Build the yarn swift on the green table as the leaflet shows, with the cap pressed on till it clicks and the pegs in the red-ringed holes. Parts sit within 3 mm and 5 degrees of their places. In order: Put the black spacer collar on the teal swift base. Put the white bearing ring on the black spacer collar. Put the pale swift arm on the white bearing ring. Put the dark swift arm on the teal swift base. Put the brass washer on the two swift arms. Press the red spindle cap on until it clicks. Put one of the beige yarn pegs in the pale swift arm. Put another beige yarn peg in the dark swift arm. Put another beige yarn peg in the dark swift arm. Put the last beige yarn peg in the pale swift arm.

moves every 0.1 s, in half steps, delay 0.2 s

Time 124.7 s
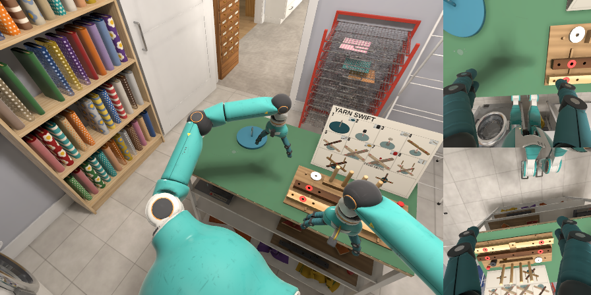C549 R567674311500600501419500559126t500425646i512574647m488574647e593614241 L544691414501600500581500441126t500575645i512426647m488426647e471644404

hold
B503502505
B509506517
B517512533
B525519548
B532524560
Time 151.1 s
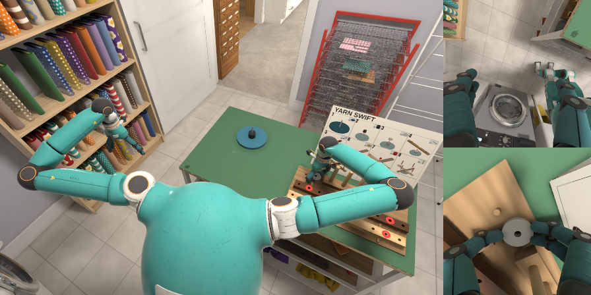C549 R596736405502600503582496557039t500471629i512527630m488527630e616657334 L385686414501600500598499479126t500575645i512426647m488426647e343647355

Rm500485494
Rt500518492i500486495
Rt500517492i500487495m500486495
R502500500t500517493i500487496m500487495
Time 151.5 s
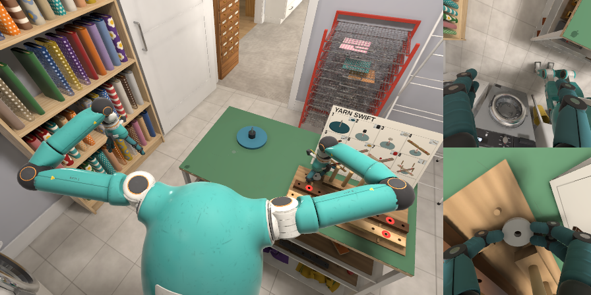C549 R596736405502600503582496557038t500472629i512527630m488527630e616657334 L385686414501600500598499479126t500575645i512426647m488426647e343647355

R502482500t500516493i500488496
R500462502500502500500
R492442509500510500500t500512494i500491497m500491497
R483432517500518500500t500511495i500493498m500492497
R470430529500526500500t500510495
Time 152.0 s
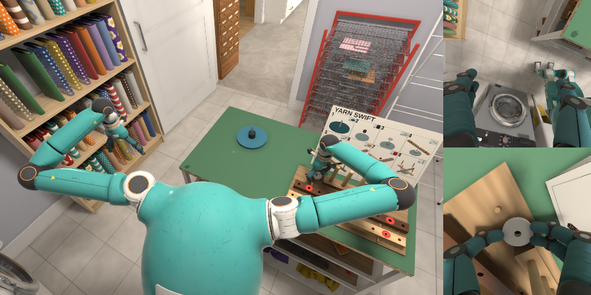C549 R596731405502600503583496555038t500472630i512527630m488527630e616655334 L385686414501600500598499479126t500575645i512426647m488426647e343647355

R460434540500534500500
R455440545500536498500
R451446548500536498500t500511495
R446456551500536500500t500510496m500493498
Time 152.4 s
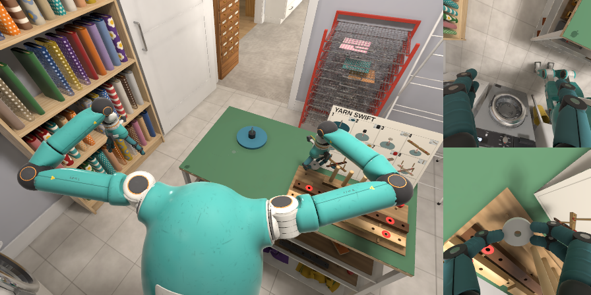C549 R591718410503600503592496540038t500472630i512527630m488527630e615655339 L385686414501600500598499479126t500575645i512426647m488426647e343647355

R441464554500536500500t500512495i500492498m500491497e478508577
R439472554500536500500t500513494i500490497m500490497e472504576
R437478556500536498500t500514494i500489497m500489496e466502577
R437486558500536498500t500513494i500491497m500490496
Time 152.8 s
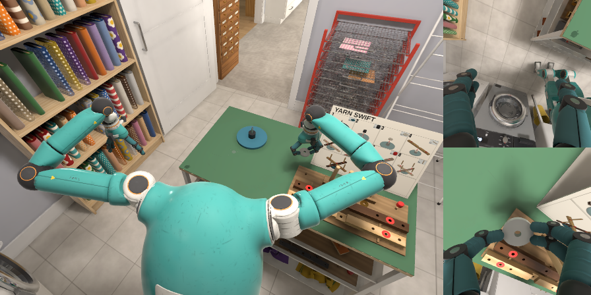C549 R580708421504600502599496514038t500472630i512527630m488527630e611658354 L385686414501600500598499479126t500575645i512426647m488426647e343647355

R436488560500536500500i500490497
R434494559500536500500i500491497
R435496557502536498500i500490497
R435498557502536498500t500510495i500493498m500492497
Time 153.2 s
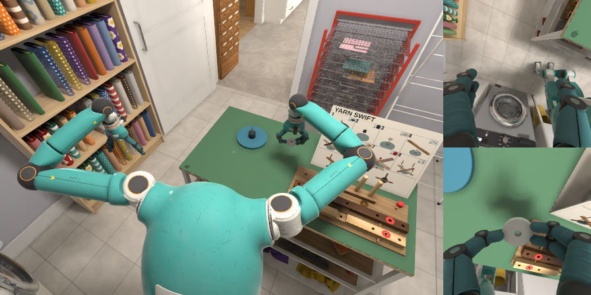C549 R565704435504600500599496484038t500472630i512527630m488527630e600659375 L385686414501600500598499479126t500575645i512426647m488426647e343647355

R435500557502536500500
R435502557500536500500
R433504557500536498500
R433508555502536498500
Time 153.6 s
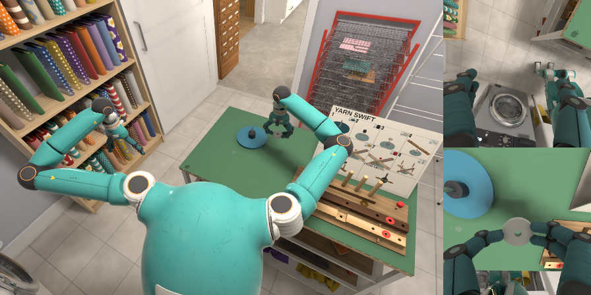C549 R552703446504600499592496461038t500472630i512527630m488527630e591660385 L385686414501600500598500479126t500575645i512426647m488426647e343647355

R434512553502534500500t500511495i500492498
R434518551502532500500t500510495i500493498
R433522547502528498500
R440524540502516498500
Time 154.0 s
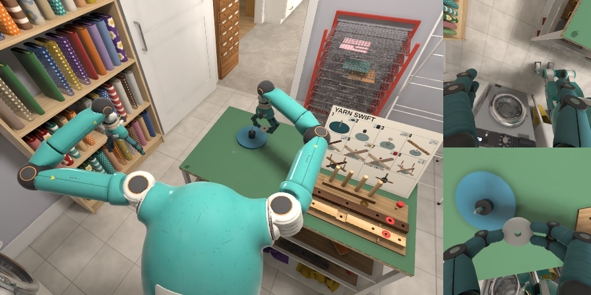C549 R538705458504600498579496438038t500472630i512527630m488527630e575660397 L385686414501600500598500479126t500575645i512426647m488426647e343647355

R449524534
R465524524
R479520515
R493512507
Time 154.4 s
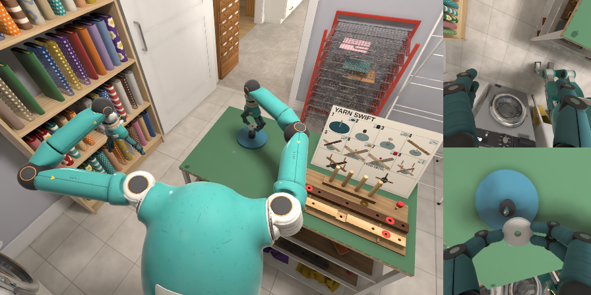C549 R525710467504600498570496429038t500472629i512527630m488527630e559662403 L385686414501600500598499479126t500575645i512426647m488426647e343647355

R498506502
hold
hold
hold
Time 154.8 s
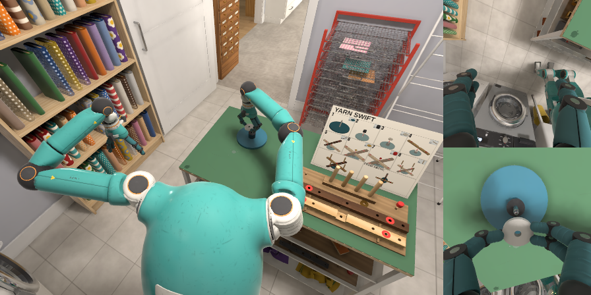C549 R522713469504600498570496429038t500472629i512527630m488527630e556663405 L385686414501600500598499479126t500575645i512426647m488426647e343647355

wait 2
R512502510500500502500
R523504520499500504500
R524504523499500504500
R519504518501500504500
R510508510
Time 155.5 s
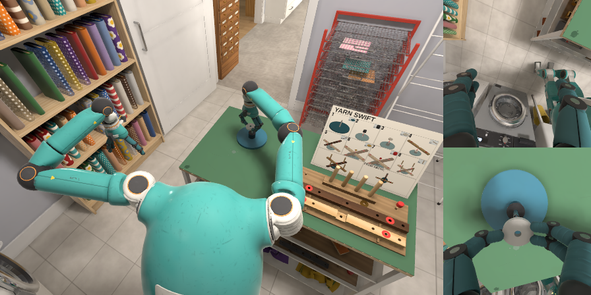C549 R525713471503600498570497429038t500472629i512527630m488527630e555664405 L385686414501600500598499479126t500575645i512426647m488426647e343647355

R504514503
R500518500
R500518500
R500514500
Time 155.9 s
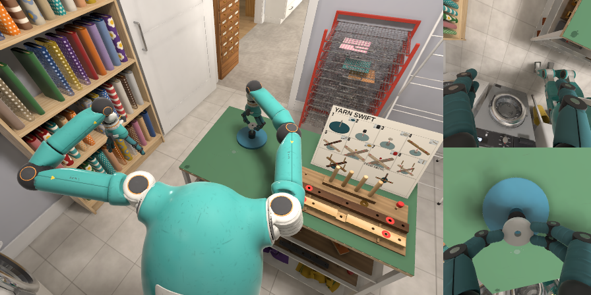C549 R527716473501600498570499429038t500472629i512527630m488527630e555665405 L385686414501600500598499479126t500575645i512426647m488426647e343647355

R500512500
hold
R500504500
hold
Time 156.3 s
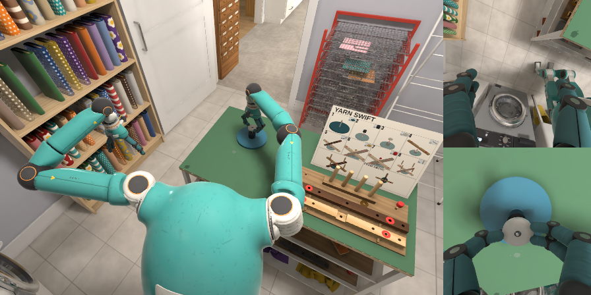C549 R527718473501600499570499429038t500472629i512527630m488527630e555666405 L385686414501600500598499479126t500575645i512426647m488426647e343647355

hold
R500512500
R500526500
R500530500
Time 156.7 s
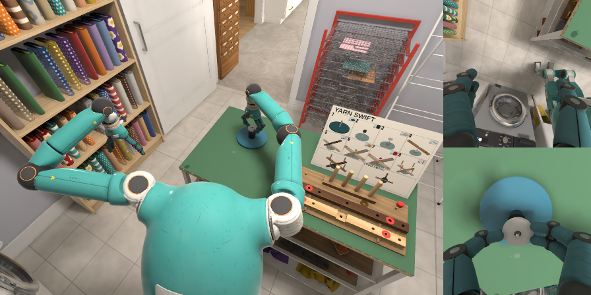C549 R527720473501600499570499429038t500472629i512527630m488527630e555667405 L385686414501600500598499479126t500575645i512426647m488426647e343647355

R500524500
R500518500
R500514500
R500508500
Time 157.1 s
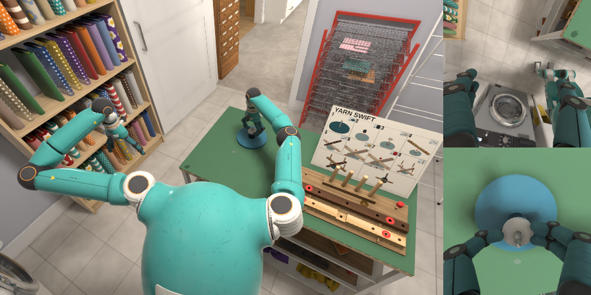C549 R527725473501600498570498429038t500472629i512527630m488527630e555670405 L385686414501600500598499479126t500575645i512426647m488426647e343647355

hold
hold
Rt500510496i500493499m500492498
Rt500505503i500497503m500498504
Rt500489514i500515514m500514514
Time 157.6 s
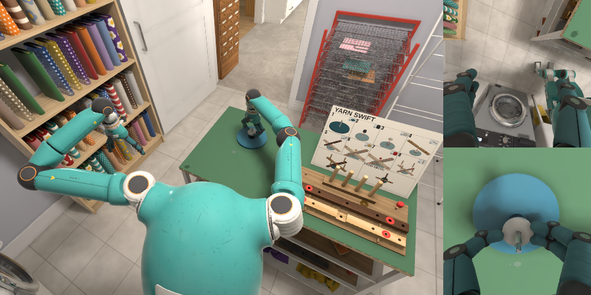C549 R527726473501600498570498429038t500472629i512527630m488527630e555670405 L385686414501600500598499479126t500575645i512426647m488426647e343647355

Rt500468518i500535517m500535517
Rt500456512i500542511m500542511
Rt500469504i500529503m500530503
Rt500485499m500513499
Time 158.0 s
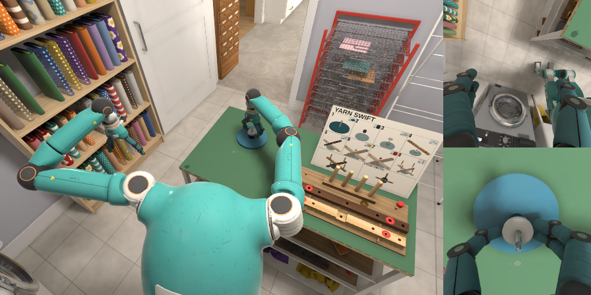C549 R527726473501600498570498429080t500453646i512550647m488549647e555670405 L385686414501600500598499479126t500575645i512426647m488426647e343647355

Rt500492498i500507499m500507499
hold
hold
R500478500t500504499i500495500m500496500
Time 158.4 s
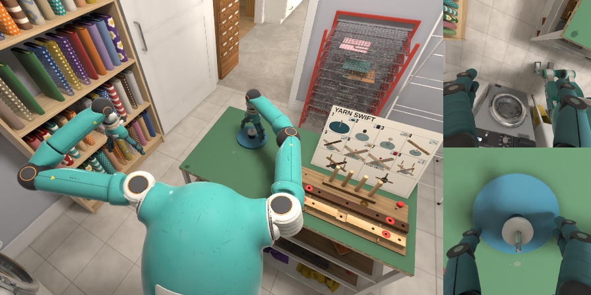C549 R527726473501600498570498429125t500429647i512571647m488571647e555670405 L385686414501600500598499479126t500575645i512426647m488426647e343647355

R500456500t500512500i500488500m500488500
R500434500t500512500i500488500
R503424496t500510500i500489500m500490500
R507416481t500507500i500489500m500489500
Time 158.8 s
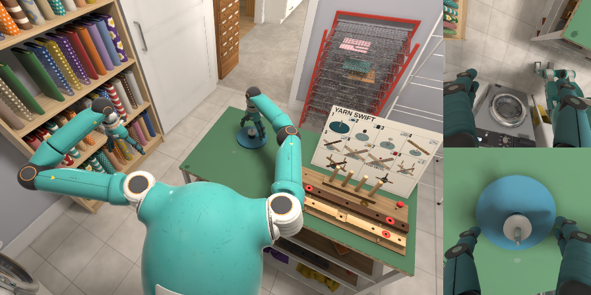C549 R527721473501600499570499429121t500431646i512568647m488569647e555668405 L385686414501600500598499479126t500575645i512426647m488426647e343647355

R517420462t500505500i500489500m500489500
R530438436t500505500i500489500m500489500
R543458418498502500500t500506500i500489500m500489500
R551470408498512500500t500507500i500489500m500489500e603472445
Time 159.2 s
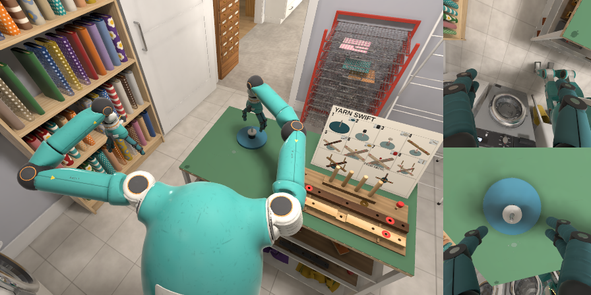C549 R530703467501600499570499429093t500442646i512552647m488553647e565658401 L385686414501600500598499479126t500575645i512426647m488426647e343647355

R549472407500522500500t500508500i500489500m500489500e594466440
R549474407500530502500t500509500i500488500m500489500
R551476408498534502500t500509500i500489500m500488500
R553482408498536500500t500509500i500495500m500495500
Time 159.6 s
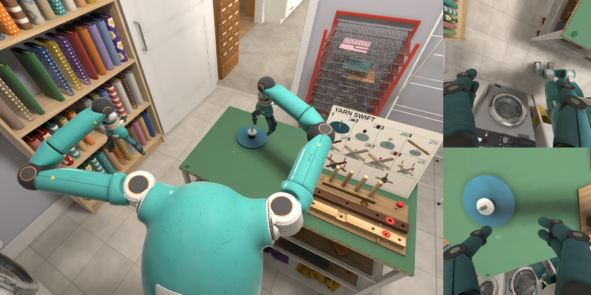C549 R539697450501600500564499423075t500449646i512541647m488542647e581654392 L385686414501600500598499479126t500575645i512426647m488426647e343647355

R555490408498536500500t500509500i500495500m500494500
R555498408498536502500t500511500
R557504409500536502500t500503499i500496499m500496499
R559510409500536500500t500513497i500489497m500488497
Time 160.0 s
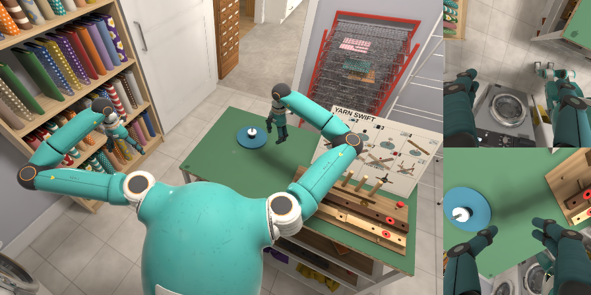C549 R550693430501600500543499410056t500460646i512532647m488533647e597651376 L385686414501600500598499479126t500575645i512426647m488426647e343647355

R559516411498536500500t500503499i500498499m500498499
R559520411498536500500t500512498i500494499m500493499
R558524413500536500500t500498501i500505501m500506501
R558530413500536500500t500498501i500505501m500505501
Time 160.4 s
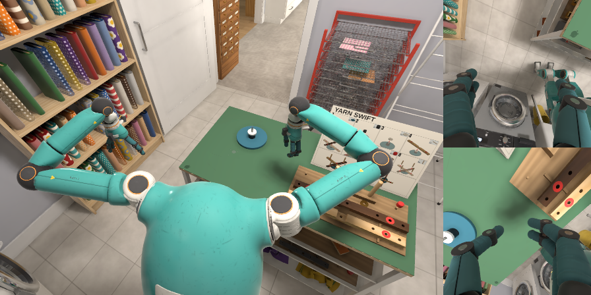C549 R562695411501600500517500401037t500471644i512524645m488524645e609650355 L385686414501600500598499479126t500575645i512426647m488426647e343647355

R560534415500536500500
R560536415500536500500
R560538415500536500500
R560538417502534500500
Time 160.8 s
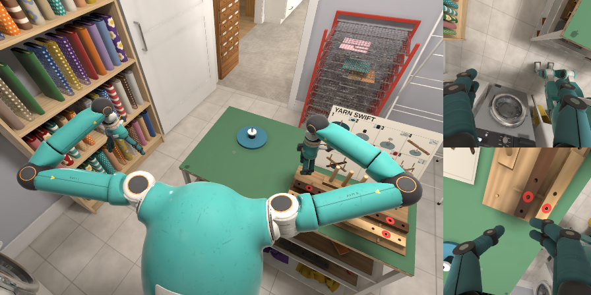C549 R575701392500600500490500400042t500470645i512529646m488529646e614646329 L385686414501600500598499479126t500575645i512426647m488426647e343647355

R557538419502534500500e463472392
R557538421500534500500e460478403
R554538424500532500500
R547534433500522500500
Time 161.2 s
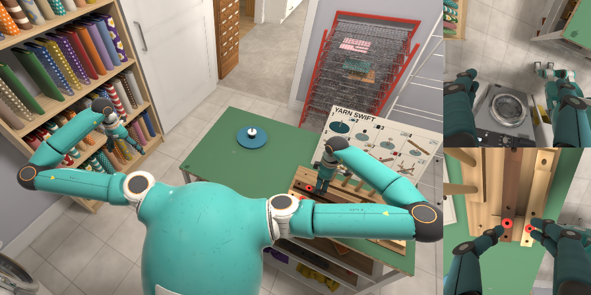C549 R587710375500600501465501407043t500469645i512530646m488530646e608639303 L385686414501600500598499479126t500575645i512426647m488426647e343647355

R536530446500510500500
R527524462
R519518475
R510510488
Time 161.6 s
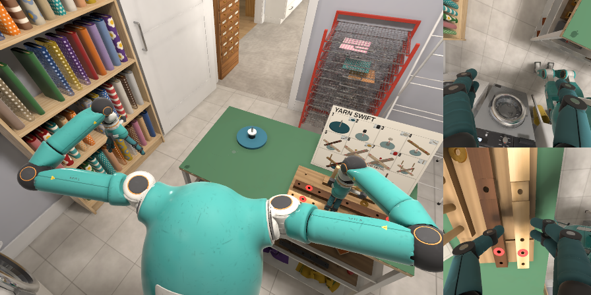C549 R598718360500600502449501414043t500469645i512530646m488530646e599634288 L385686414501600500598499479126t500575645i512426647m488426647e343647355

R503504496
R500502500
hold
hold
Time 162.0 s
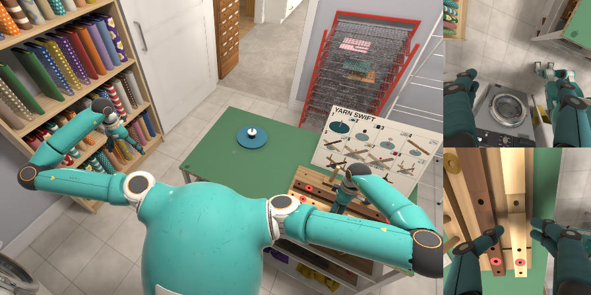C549 R600720357500600502449501414043t500469645i512530646m488530646e598634287 L385686414501600500598499479126t500575645i512426647m488426647e343647355

hold
R500516498
R500532498
R498538500
R498536500498500500500
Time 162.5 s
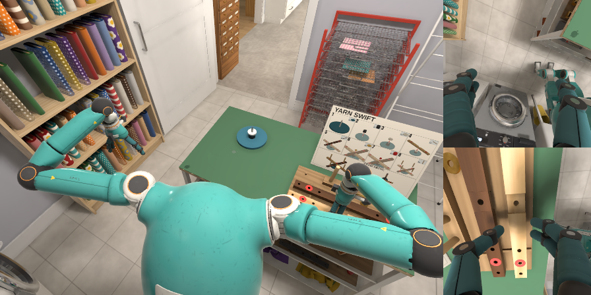C549 R600721357500600501449501414043t500469645i512530646m488530646e598634288 L385686414501600500598499479126t500575645i512426647m488426647e343647355

R500528498
R500520498500500500500
R500510500
hold
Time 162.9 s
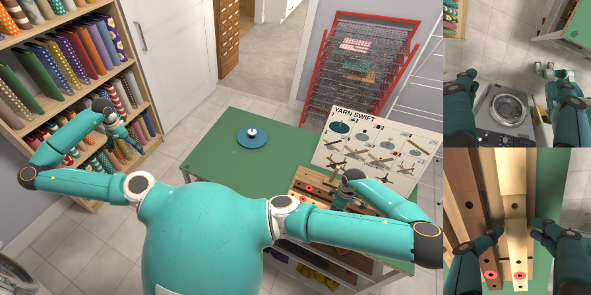C549 R600729357500600500450500414043t500469645i512530646m488530646e601634292 L385686414501600500598499479126t500575645i512426647m488426647e343647355

hold
hold
Rt500508500i500492500m500492500
Rt500511500i500489500m500488500
Rt500503500i500499500m500499500
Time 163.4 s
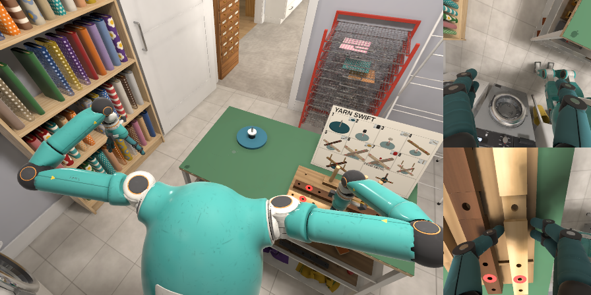C549 R600730357500600501450501414041t500471645i512529646m488529646e601634292 L385686414501600500598499479126t500575645i512426647m488426647e343647355

Rt500506498i500497499m500497499
Rt500517493i500488496m500488495
Rt500528487i500479492m500478492
R500488500t500527487i500478492m500477492e497506491
R500468500t500529486i500476491m500475491
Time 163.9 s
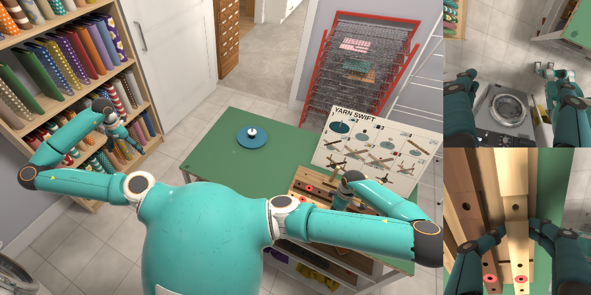C549 R600730357500600501450501414031t500476645i512524646m488524646e601634292 L385686414501600500598499479126t500575645i512426647m488426647e343647355

R498446502t500528487
R497428504
R490416510
R478406520e498504489
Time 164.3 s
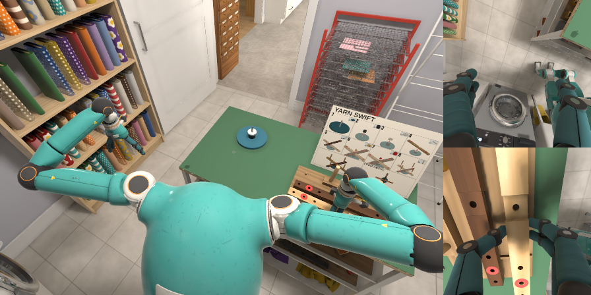C549 R600724357500600501450501414030t500477644i512524646m488524646e599634289 L385686414501600500598499479126t500575645i512426647m488426647e343647355

R466408529500494500500e511510506
R457412537500482500500e522512524
R449422544500472500500
R442428549500466500500
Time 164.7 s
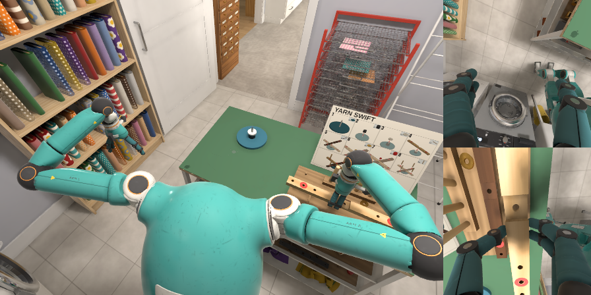C549 R594703362500600501453501412029t500477644i512524646m488524646e599635288 L385686414501600500598499480126t500575645i512426647m488426647e343647355

R440432550500464498500
R438436552500464498500
R437442558500464500500
R436452564500464500500
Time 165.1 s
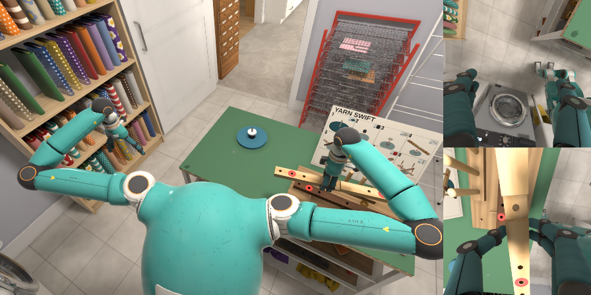C549 R582687372501600502476502403029t500477644i512524646m488524646e608638304 L385686414501600500598499479126t500575645i512426647m488426647e343647355

R433462569500462498500
R432472573498464498500
R431482577498464498500e487522652
R435494580500464498500e473508627
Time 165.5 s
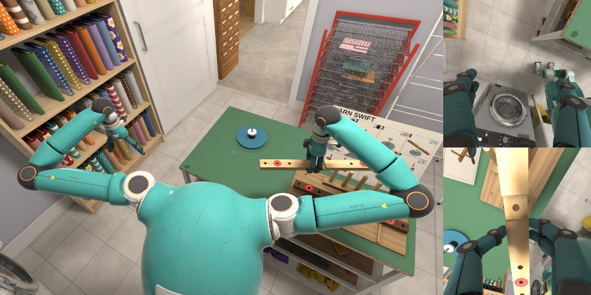C549 R568677385502600502503502400029t500477644i512524646m488524646e613645336 L385686414501600500598500479126t500575645i512426647m488426647e343647355

R437506580500464498500e465496605
R441516581500464498500e462486585
R445524581500462498500e458488578
R447530582500462498500e457490571
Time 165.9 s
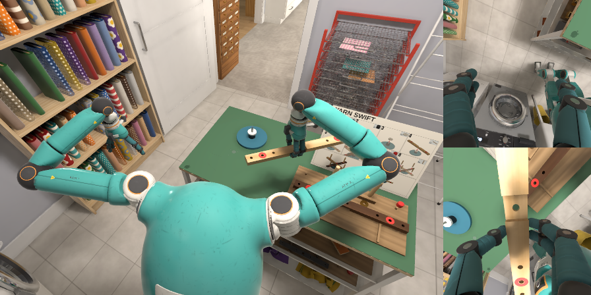C549 R556676400502600502526501404029t500477644i512524646m488524646e608646355 L385686414501600500598500479126t500575645i512426647m488426647e343647355

R449536582500464498500e452500573
R450536585500464498500e451508570
R455540583500464498500e449518568
R457542584500464498500e446522565
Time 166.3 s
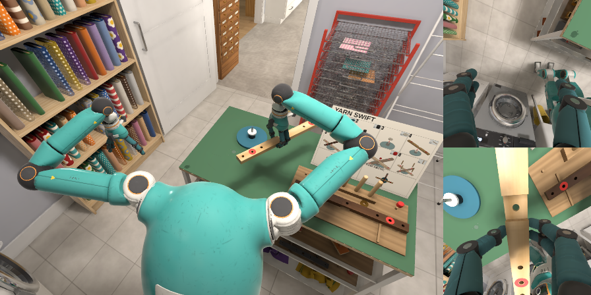C549 R544682418504600502552499414029t500477644i512524646m488524646e599644372 L385686414501600500598499479126t500575645i512426647m488426647e343647355

R458544584502470498500e447524559
R460546584502482498500e441524556
R466548585
R473550583502498500500
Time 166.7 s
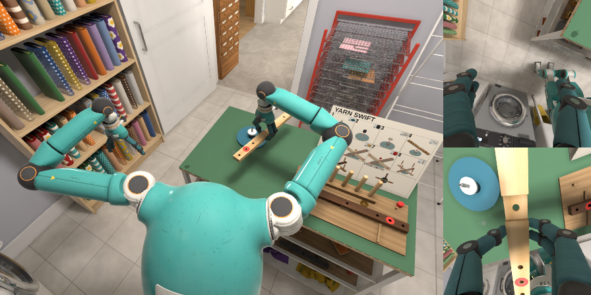C549 R533692438505600502572498431029t500477644i512524646m488524646e583650389 L385686414501600500598500479126t500575645i512426647m488426647e343647355

R481548574
R489544563
R493536548
R496530532
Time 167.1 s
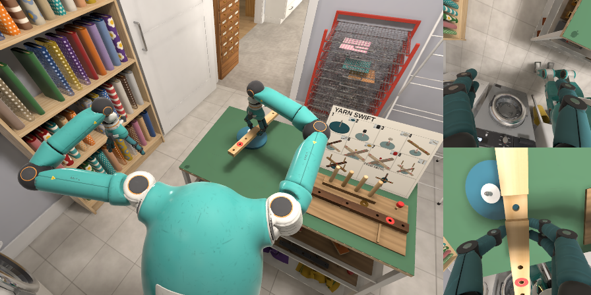C549 R528701453505600502574497433029t500477644i512524646m488524646e574654396 L385686414501600500598499479126t500575645i512426647m488426647e343647355

R499518518
R501508506
hold
R500500500
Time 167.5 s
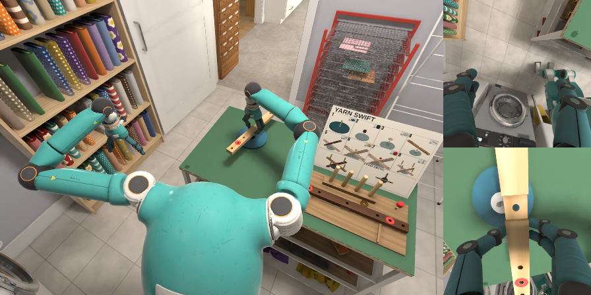C549 R527707461505600502574498432029t500477644i512524646m488524646e568658400 L385686414501600500598499479126t500575645i512426647m488426647e343647355

hold
hold
hold
hold
R491500506
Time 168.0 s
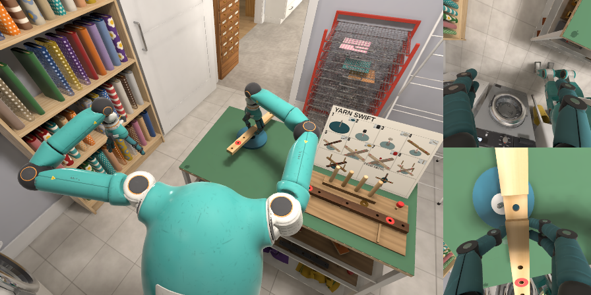C549 R527708461505600503574498432029t500477644i512524646m488524646e569658400 L385686414501600500598499479126t500575645i512426647m488426647e343647355

R483502515
R478504518
R478504518
R481502515
R486502512
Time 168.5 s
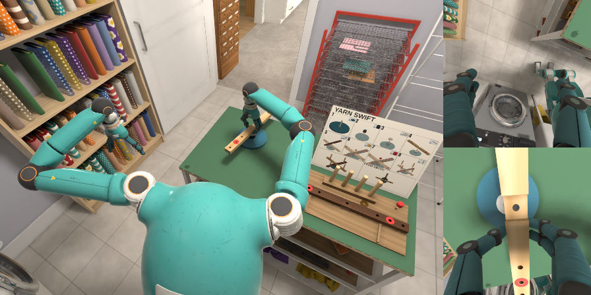C549 R523709464505600502574498432029t500477644i512524646m488524646e563658402 L385686414501600500598499479126t500575645i512426647m488426647e343647355

R493508507
R497514504
R500518500
R500516500
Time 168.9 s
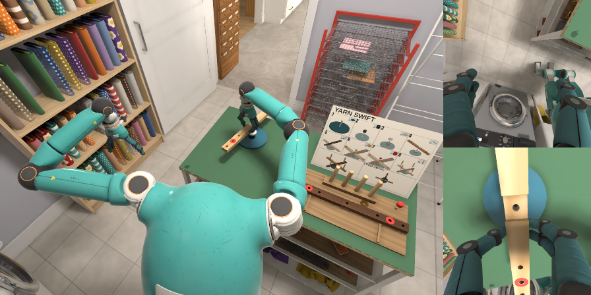C549 R521710466505600503574498432029t500477644i512524646m488524646e560659403 L385686414501600500598499479126t500575645i512426647m488426647e343647355

R500514500t500527488i500476491
R500512500
hold
R500502500
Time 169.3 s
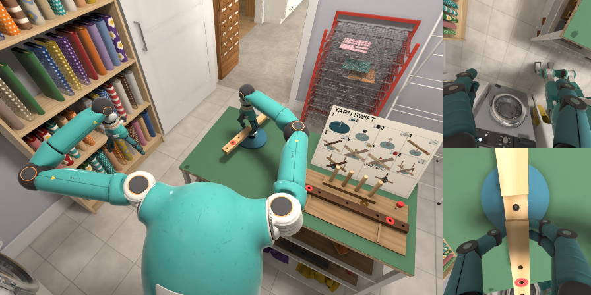C549 R521714466505600503574498432030t500477644i512524646m488524646e560661403 L385686414501600500598499479126t500575645i512426647m488426647e343647355

hold
hold
R500512500
R500524498
R500526498
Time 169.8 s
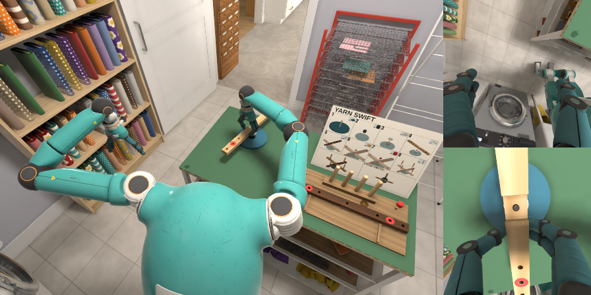C549 R521715466505600503574498432030t500477644i512524646m488524646e560661403 L385686414501600500598499479126t500575645i512426647m488426647e343647355

R500516500
R498508500
hold
hold
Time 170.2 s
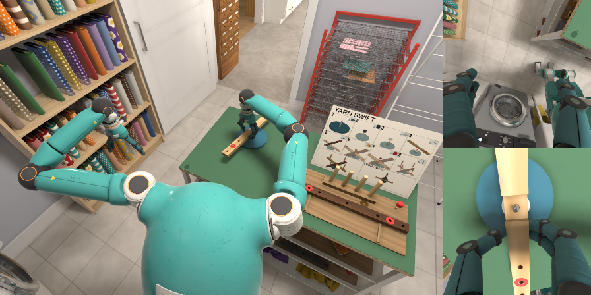C549 R521719466505600503573498432030t500477644i512524646m488524646e561664403 L385686414501600500598499479126t500575645i512426647m488426647e343647355

R500500500t500521492i500481493m500481493
Rt500507498i500493498m500493498
Rt500499500i500501500m500501500
Rt500498500i500502500m500502500
Rt500497500i500503500m500503500
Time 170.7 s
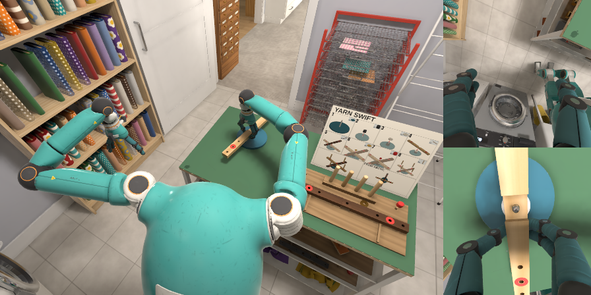C549 R521720466505600503574498432030t500476644i512524646m488524646e561664403 L385686414501600500598499479126t500575645i512426647m488426647e343647355

Ri500503500m500503500
Rt500498500
Rt500498500i500502500
R500498500t500497500i500502500m500501500
R500482498t500497501
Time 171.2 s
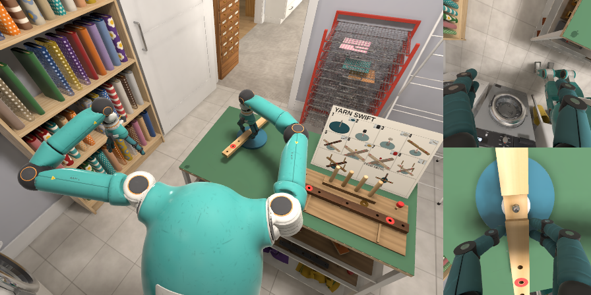C549 R521720466505600503574498432039t500472645i512528646m488528646e561664403 L385686414501600500598499479126t500575645i512426647m488426647e343647355

R505464493500502500500m500501501
R519464471500510500500
R538474448500520500500
R551480430502528500500
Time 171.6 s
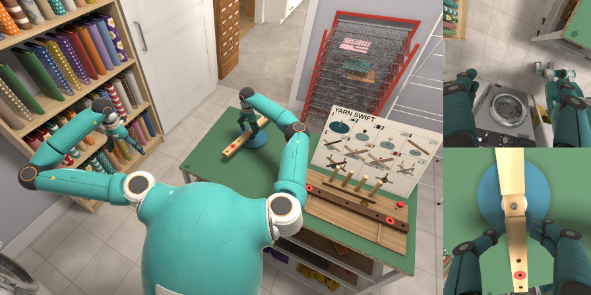C549 R522714463505600503572498430043t500469645i512529646m488529647e564661402 L385686414501600500598499479126t500575645i512426647m488426647e343647355

R557480421502534502500
R560480415500536502500
R562482414498536502500
R564490416498534502500
